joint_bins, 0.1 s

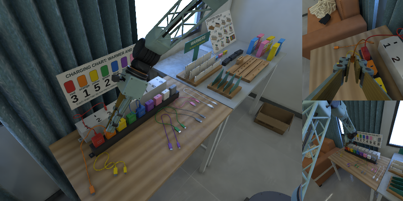R joints -20 47 90 58 43 -87, 843 510 174, 3 63 -78, 89 -36 -26, 11. Torso joints 90. Camera 370 715 744, 55 -51 -66, -69 -72 -2

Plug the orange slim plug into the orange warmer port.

131 129 130 139 132 103 1 128
